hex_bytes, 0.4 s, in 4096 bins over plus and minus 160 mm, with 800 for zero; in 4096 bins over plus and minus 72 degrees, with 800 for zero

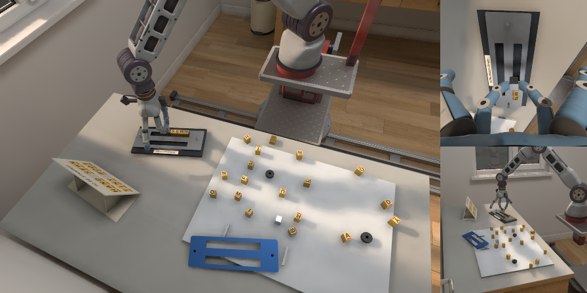R -266 680 578, 0 100 0, 7 0 100, 126, tips 18 -98 131, 18 104 128, -18 15 149, -18 -15 149. Camera 758, -7 82 57, 100 8 0

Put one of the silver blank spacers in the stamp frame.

8368448B3804800837000800800800800800800800800800800800800
